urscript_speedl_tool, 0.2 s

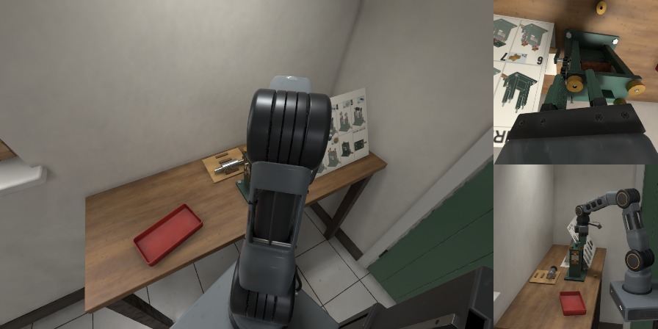R 111 475 537, 0 100 0, -71 0 -71, 34. Base. Head -45 46. Camera 1443, 0 72 70, 100 0 0

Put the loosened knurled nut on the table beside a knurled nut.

speedl(in_tool([0.002, -0.001, 0.000, 0.00, 0.00, 1.97]), a=5)
rq_move(255)
set_base([0.000, 0.000, 0.00])
set_head([0.00, 0.00])
